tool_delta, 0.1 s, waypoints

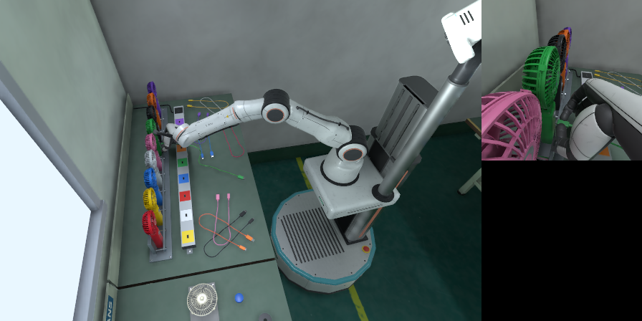R -403 1077 993, -52 85 -1, -5 -2 100, 0, tips 25 54 154, 26 81 155, 9 64 89, -14 61 79, -31 59 72. Base. Camera 1137, -1 77 64, 100 1 0

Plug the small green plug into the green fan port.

R501500501501498500500t501513494i502487494m500499500r500500499l501499501 B500500500
